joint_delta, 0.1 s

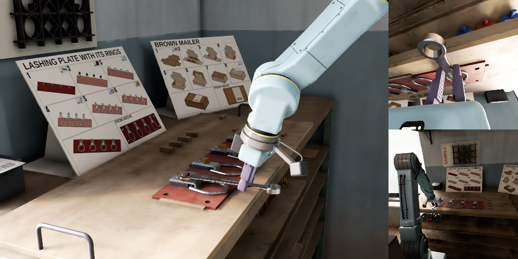R joints -11 16 1 122 -21 31 20, 499 76 867, 29 -4 -96, 9 100 -1, 16. Torso joints 374. Base. Camera 256 816 1187, 41 -87 -26, -91 -42 -2

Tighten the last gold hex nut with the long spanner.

R458509476485481516575484
